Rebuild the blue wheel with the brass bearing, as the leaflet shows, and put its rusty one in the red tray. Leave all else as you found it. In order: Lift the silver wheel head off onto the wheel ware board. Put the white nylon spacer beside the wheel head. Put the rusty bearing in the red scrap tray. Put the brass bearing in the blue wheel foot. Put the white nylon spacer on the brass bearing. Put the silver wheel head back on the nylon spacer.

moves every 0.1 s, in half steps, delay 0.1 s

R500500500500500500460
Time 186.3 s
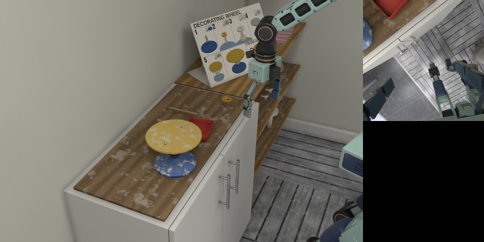C534 R561702565500600500572500569138e630584539

R497502495504500503460
R492506488507500506460
R483514474514502511460
R473520462521502517466
R467524454527502520500
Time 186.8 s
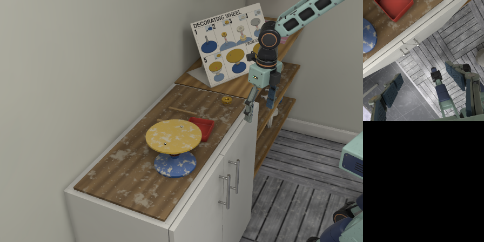C534 R558704561494599508573499568096e631583537

R463524453528502524500
R460524455528502524500
R460522457528502524500
R458522457528502524500
R456522458528502524500
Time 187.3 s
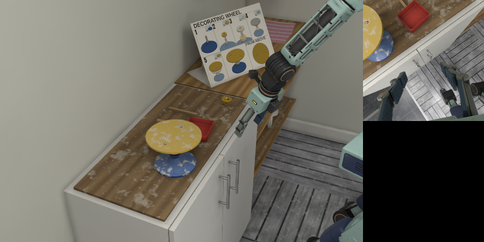C534 R548711549474591533574497567084e628584528

R453520462528504524500
R452518466527504526500
R452518467527502526500
R449518469530502525500
R447516471530502525500
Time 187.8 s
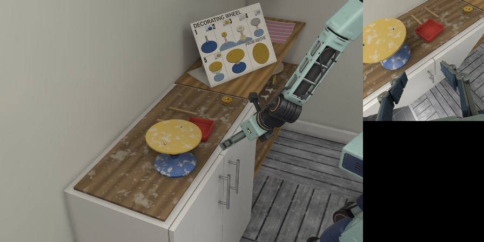C534 R536717538457572554576498564084e614591511

R447516471529502526500
R448514473527502526500
R446516475528502524500
R444516476528502524500
R446514476528502524500
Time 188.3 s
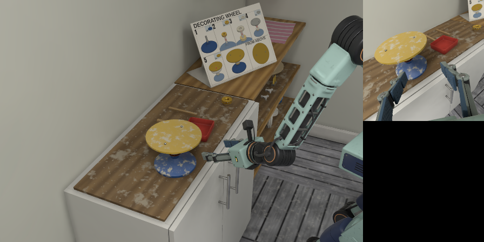C534 R521721531446545571579498562084e600610490

R446514476530502525500
R445514478528500524500
R455514482523500519500
R470508488516500513500
R483504492509500508500
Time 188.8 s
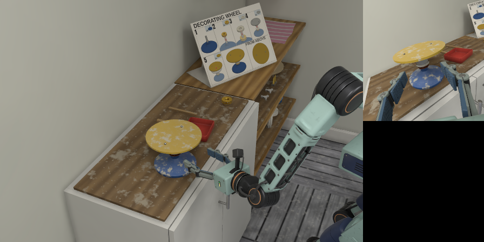C534 R507725525441516579580500560084e590635476

hold
hold
hold
hold
R491504514500500500496
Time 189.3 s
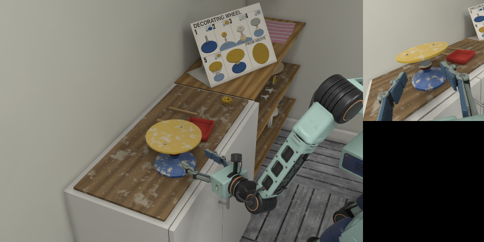C534 R506725524441513579580500560084e589640475

R479510532
R460518557
R446518573
R440512582
R441506580
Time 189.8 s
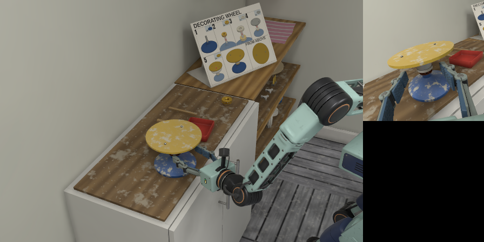C534 R497729538441513580581500559080e584644479

R455502560
R471500539
R483498521
R492500511500498500460
R495500503500498500460
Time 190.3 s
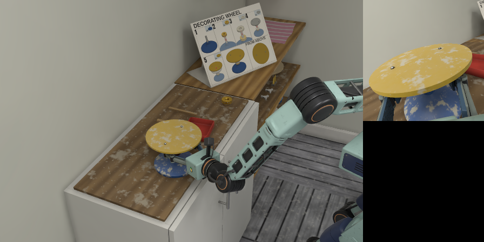C534 R487729550441513580580500560080e578648487

R498500502500500500460
R500500502500500500460
R500502500500500500460
R500500500500500500460
R500500500500500498490
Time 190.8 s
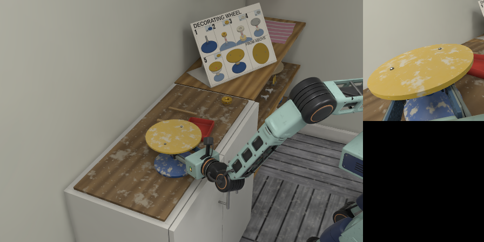C534 R487729550441513580580500560047e578648487

R500500500500500498490
R500500500500500500490
hold
hold
R500486500
R500468500
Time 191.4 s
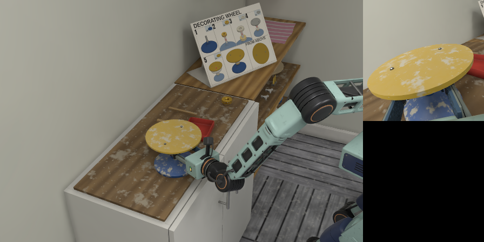C534 R487729550441513580580500560046e578648487

R500446500
R500436498
R499434494
R497440483502496502500
R493470454502488502500
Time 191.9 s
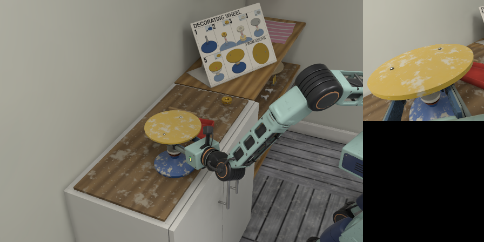C534 R487717550441514579580500560046e581638488

R488500420502482500500
R484524401500480500500
R484534401500480500500
R487552414502484500500
R489568424502488502500
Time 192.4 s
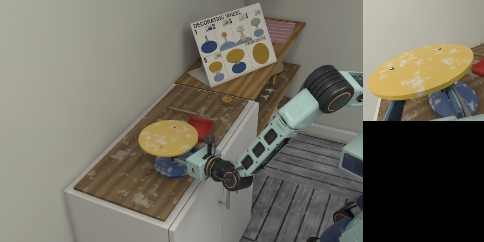C534 R484718530429514569570500572046e585638481

R492584439500492502500
R495584456
R495568473
R497542483500498500500
R500516492
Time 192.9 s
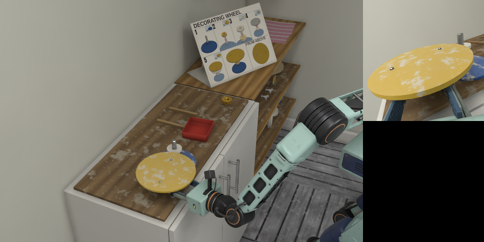C534 R481739515426513566566500575046e583658476

hold
R500496500
hold
R502498500
R502508500
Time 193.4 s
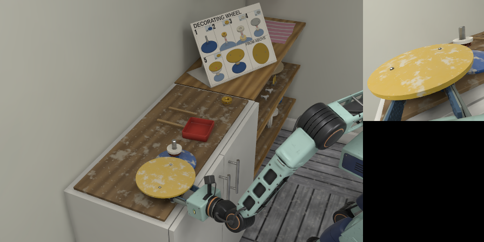C534 R481742514425513565565500576046e582660476

R500518500
R500520500
R500514500
R502510500500498500500
R500506498500498500527
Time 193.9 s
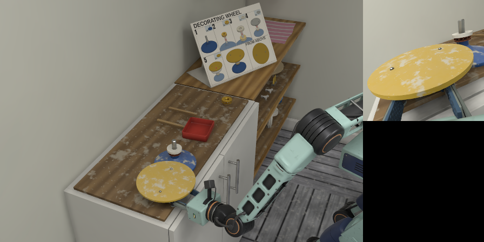C534 R481746514425513565566500575046e582664476

hold
hold
R502504500
hold
hold
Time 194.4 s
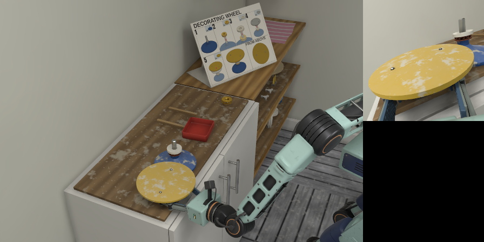C534 R481747514425513564565500576074e582665476

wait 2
R512500490
R530498476
R552496456496500497500
R569494441493500493500
R580492437490500488500
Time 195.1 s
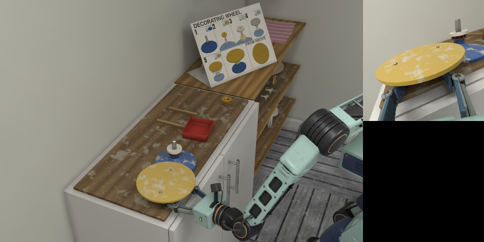C534 R487747509424514564565500576074e585662473

R582488437486500481500
R568470449481500476500
R548450465477500473500
R513428495479500473500
R483414521479500473500
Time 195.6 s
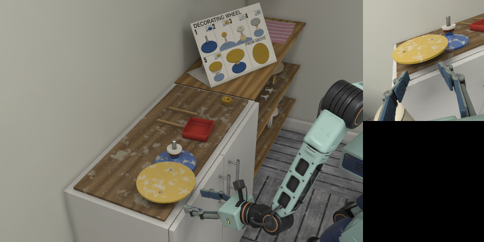C534 R506740494428536559563500577074e593637471

R467422548479500473500
R464436566477498473500
R466460585477498471500
R468478597476500468500
R469492600476500468500
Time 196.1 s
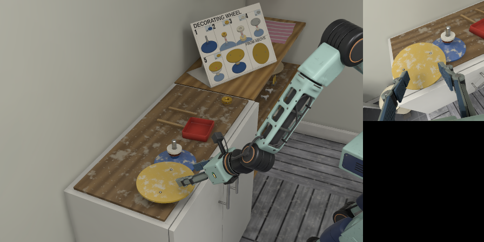C534 R499722508440564548562500579074e594611497

R469492602477498471500
R471492602477498473500
R471492602476498470500
R473496599477496471500
R474496595479496473500
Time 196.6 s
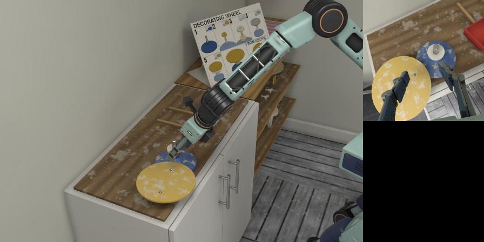C534 R491719535461587531561500579074e589609529

R481496572484498480500
R486498546488498487500
R494500519495498493500
hold
hold
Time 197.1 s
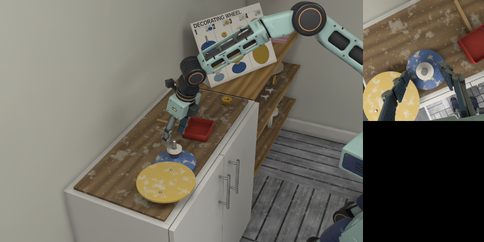C534 R486718552475595518560500580074e584618547

hold
R500512500500500500494
R498526500
R498538500
R498538498
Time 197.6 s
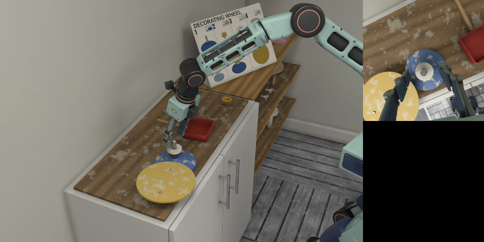C534 R486721552476595518560500580068e583619547

R500532498
R500520500
R500512500
R500508500
hold
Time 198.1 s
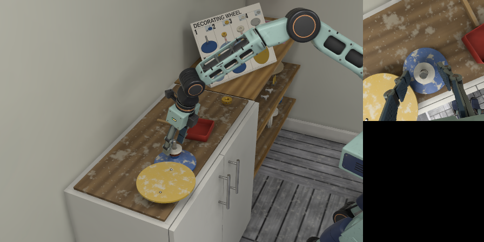C534 R486728551476595518560500580068e581622547

hold
R500500500500500500460
R500500500500500500460
R500500500500500500460
R500500500500500500460
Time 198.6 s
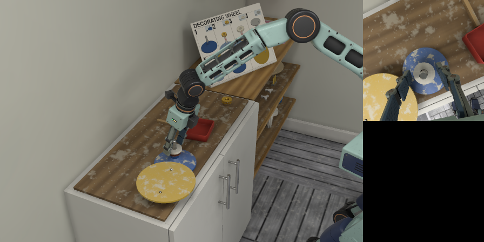C534 R486728551476595518560500580056e581622547

R500498500500500500490
R500500500500500500490
R500500500500500500490
hold
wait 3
R500484500
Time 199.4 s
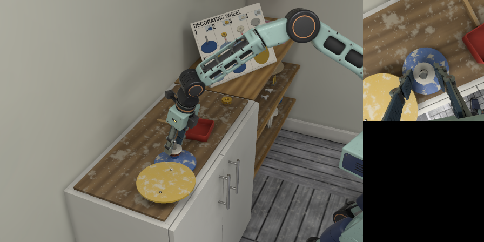C534 R486728551476595518560500580050e581622547

R500464500
R500442500e517478506
R498428498e520474504
R497426485500496500500e519474498
R494434468500490500500
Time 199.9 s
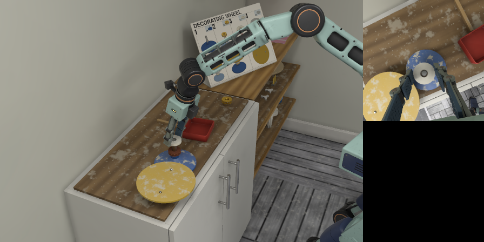C534 R486717551475595518560500580050e584618547

R492480441500482500500
R486526419500476500500
R484554409500474500500
R485556407500474500500
R487550414500476500500
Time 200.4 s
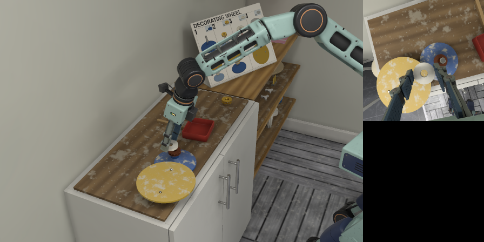C534 R483715535473595514545500589050e583618542

R488544418500480502500
R489532434500486502500
R494518458500492500500
R498508479498496500500
R499504494
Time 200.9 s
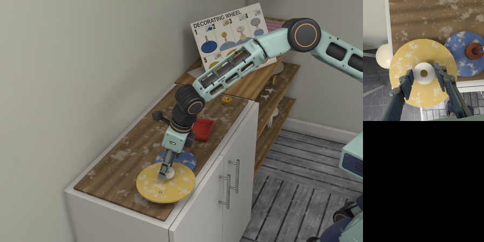C534 R480725516471595510530499595050e577625535

hold
hold
R500510500
R500520500
R500522500
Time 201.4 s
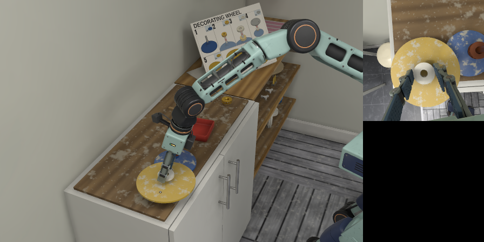C534 R480726515471595509530500595050e577625535

R500516500
R500512500
R500508500500500500516
hold
hold
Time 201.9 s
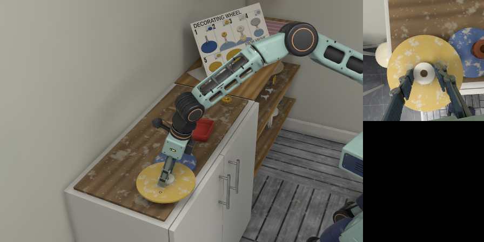C534 R480730515471595509530500595053e576627534

hold
hold
hold
R500486502
R500468508500502500500
R506452532500510500500
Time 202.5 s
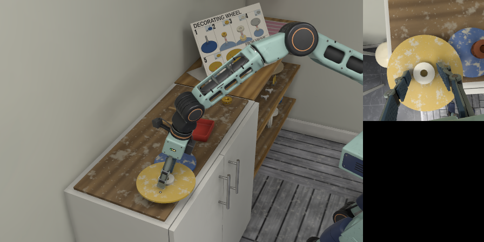C534 R480729515471595509530500595066e576627534

R511442557500518500500
R513436576500522500500e526466532
R512440580500524500500e524472534
R512450588500526500500
R514470589500526498500
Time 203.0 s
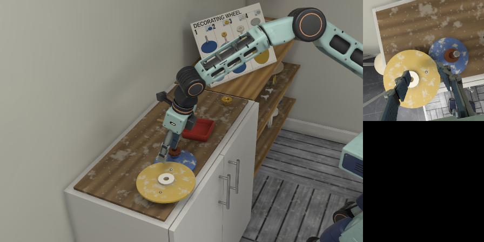C534 R483714531472595514545500589066e582618540

R514510582500520498500
R510546568500514500500
R509552547500510500500
R505538526
R502518511502502500500
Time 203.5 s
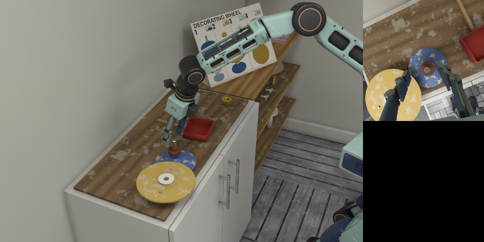C534 R486718550475595518559500581066e584618547

hold
hold
hold
R500512500500500500493
R500528500
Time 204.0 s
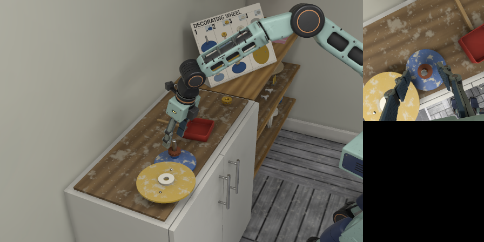C534 R486720551475595519560500580066e583619547

R500542500
R500544500
R500536500
R500522500
R500514500
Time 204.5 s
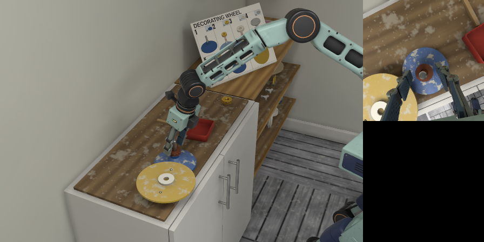C534 R486729551475595519560500580059e581623547

R498508500
hold
hold
R500498500500500500460
R500500500500500500460
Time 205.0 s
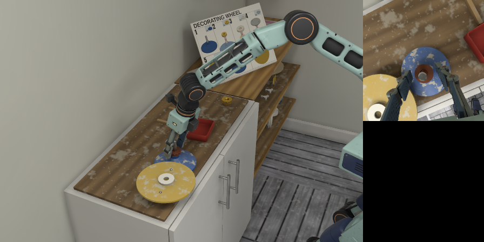C534 R486731551475595519560500580059e580624547

R500500500500500500460
R500500500500500500460
R500500498500500500490
R500500498500500500490
R500500500500500500490
